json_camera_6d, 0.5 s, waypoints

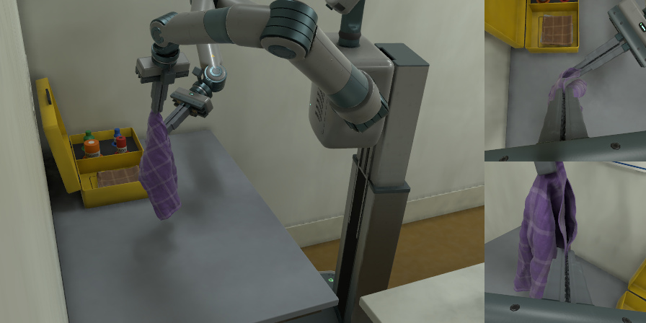R -237 -85 1582, -58 69 -42, -78 -34 52, 3. L -234 -150 1467, -22 64 74, 87 -22 45, 3. Base. Camera 1045, 4 -87 -49
{"right": {"position": [-0.237, -0.085, 1.582], "rotation": [-0.219, -0.635, -0.741, -0.782, -0.340, 0.522], "gripper": 0.003}, "left": {"position": [-0.234, -0.150, 1.467], "rotation": [-0.447, -0.741, 0.502, 0.866, -0.218, 0.451], "gripper": 0.003}, "base": [0.000, 0.000, 0.000]}

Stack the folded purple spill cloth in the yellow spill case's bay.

{"right": {"position": [-0.244, -0.097, 1.588], "rotation": [-0.225, -0.456, -0.861, -0.873, -0.299, 0.386], "gripper": 0.003}, "left": {"position": [-0.230, -0.141, 1.473], "rotation": [-0.421, -0.771, 0.478, 0.878, -0.213, 0.429], "gripper": 0.003}, "base": [0.000, 0.000, 0.000]}
